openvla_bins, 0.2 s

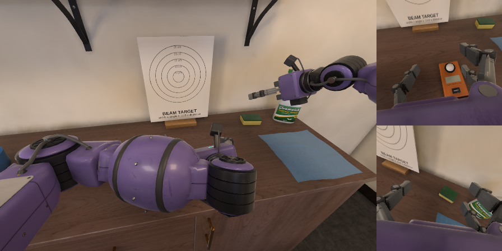R 297 -125 617, -33 1 94, 92 -24 33, 128. L 56 86 484, -3 -1 100, 98 -20 3, 104. Camera 1319, 0 -82 -58

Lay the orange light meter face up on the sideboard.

129 128 127 128 128 128 254 150 142 114 129 126 124 208
